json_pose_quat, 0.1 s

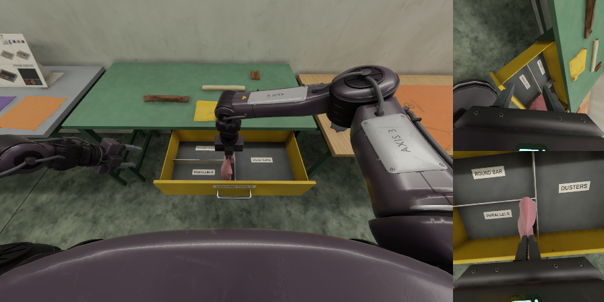R 483 -4 916, 0 -1 -100, -1 -100 1, 3. L 435 365 988, 47 -34 -82, 66 -48 58, 60. Base. Head 0 56. Camera 127 10 1493, 55 -1 -83, 0 -100 1
{"right": {"position": [0.483, -0.004, 0.916], "rotation": [0.003, 1.000, -0.005, -0.001], "gripper": 0.003}, "left": {"position": [0.435, 0.365, 0.988], "rotation": [0.269, 0.848, 0.435, 0.137], "gripper": 0.060}, "base": [0.000, 0.000, 0.000], "head": [-0.001, 0.978]}

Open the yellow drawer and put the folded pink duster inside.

{"right": {"position": [0.482, -0.007, 0.917], "rotation": [0.001, 1.000, -0.004, -0.001], "gripper": 0.000}, "left": {"position": [0.434, 0.361, 0.989], "rotation": [0.268, 0.849, 0.435, 0.138]}, "base": [0.000, -0.001, 0.000]}
